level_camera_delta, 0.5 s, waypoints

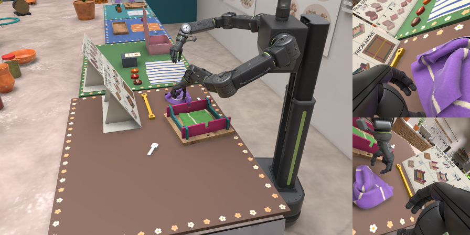R -11 679 1794, -8 99 -12, -54 -14 -83, 34, tips 12 16 104, 20 63 105, 5 63 105, -8 33 56, -18 33 50. L -1 805 1537, 0 100 0, 91 0 -41, 36, tips 13 -15 104, 20 -64 105, 5 -63 105, -8 -34 56, -18 -33 50. Base. Camera 851, -1 52 85, 100 2 0

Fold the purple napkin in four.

R500500499500500500499t500500500l500500500 L500535500500500500501t500501500i500500500m500500500r500500500l500500500 B500500500
